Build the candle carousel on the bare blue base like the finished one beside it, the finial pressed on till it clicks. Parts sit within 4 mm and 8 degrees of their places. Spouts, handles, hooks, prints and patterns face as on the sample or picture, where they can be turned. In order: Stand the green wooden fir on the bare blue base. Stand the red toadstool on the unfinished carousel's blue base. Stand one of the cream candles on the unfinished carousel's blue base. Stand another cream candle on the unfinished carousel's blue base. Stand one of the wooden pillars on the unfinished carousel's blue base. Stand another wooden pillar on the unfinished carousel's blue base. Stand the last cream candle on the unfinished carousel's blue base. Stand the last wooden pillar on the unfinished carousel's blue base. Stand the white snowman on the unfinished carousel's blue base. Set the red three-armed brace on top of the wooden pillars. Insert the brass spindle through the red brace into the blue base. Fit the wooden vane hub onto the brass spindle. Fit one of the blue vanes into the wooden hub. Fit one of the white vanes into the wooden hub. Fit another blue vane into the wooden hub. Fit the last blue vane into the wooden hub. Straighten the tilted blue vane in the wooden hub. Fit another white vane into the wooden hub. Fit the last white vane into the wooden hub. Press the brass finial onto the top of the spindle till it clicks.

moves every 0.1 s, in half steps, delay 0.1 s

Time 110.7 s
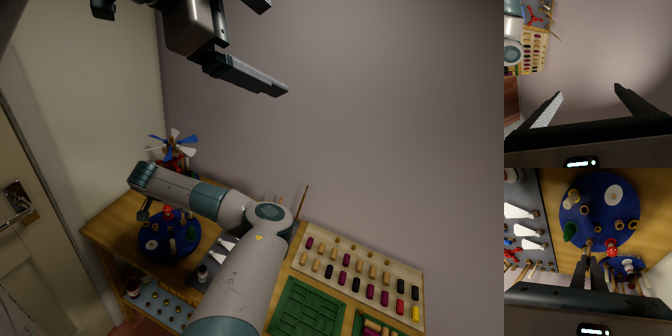C540 R463680403521588543410500543011e521610331 L513531354569544558476439575128e411511378

R500500497498500501500
hold
hold
hold
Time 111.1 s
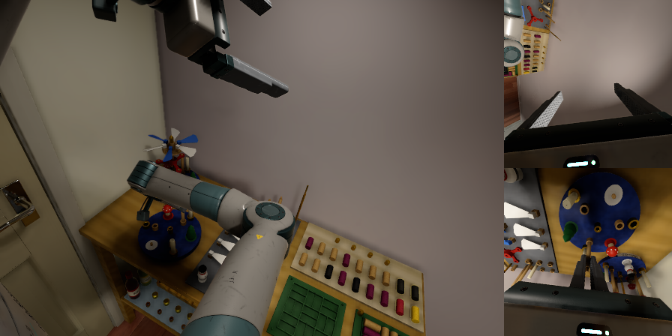C540 R463680403521588543410500543011e522610331 L513531355569544558476439575128e411511378

hold
R501498494498500501514
hold
hold
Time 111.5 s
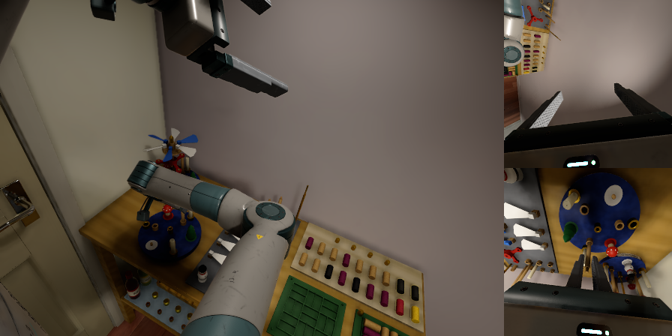C540 R463680402520588543410500543025e522610331 L513531354569544558476439575128e411511378

R502496499
R502494499
R500484497
R500468497
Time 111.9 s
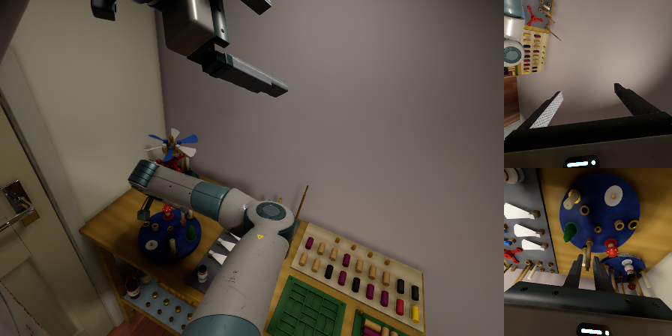C540 R464680403520588542410500543025e522610331 L513531354569544558476439575128e411511378

R500442497
R503420497
R514412499
R531418503498498501500
